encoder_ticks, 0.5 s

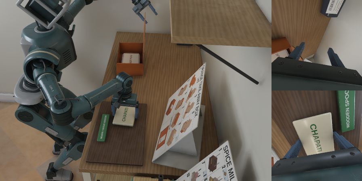R joints 86 68 -83 108 -91 93 -39, 425 -333 31, 0 0 -100, -98 19 0, 99. L joints 119 64 -109 79 -59 54 -95, 605 361 211, 61 -43 -66, 72 -5 70, 75. Torso joints 255. Base. Camera 423 -1293 968, 4 77 -63, 100 -5 1
3025,2827,1099,3282,1018,3104,1604,99,3402,2780,802,2947,1373,2667,966,75,255,0,0,2048

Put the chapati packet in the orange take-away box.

3061,2821,1127,3276,1049,3159,1607,96,3402,2780,802,2947,1373,2667,966,75,256,0,0,2048
